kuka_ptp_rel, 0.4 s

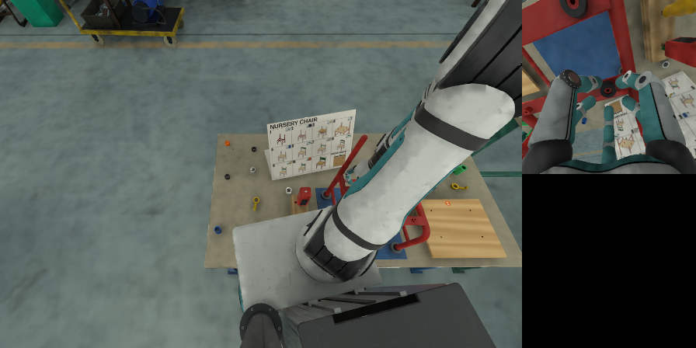R joints 51 18 141 0 21 -57, 270 -256 281, 0 0 -100, 99 11 0, 45, tips 0 -30 146, 29 -9 146, 18 25 146, -18 24 146, -29 -9 146. Torso joints 806. Base. Head -12 62. Camera 4 171 1033, 46 -10 -88, -21 -98 0

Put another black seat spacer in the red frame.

PTP_REL {A1 0.68, A2 -15.97, A3 0.97, A4 0.12, A5 15.00, A6 -0.81}
GRIP(47.3)
SET_thumb({thumb_x 0.0, thumb_y -2.4, thumb_z 0.5})
SET_ring({ring_x -1.1, ring_y 1.1, ring_z 1.1})
SET_little({little_x -0.6, little_y 0.0, little_z 1.0})
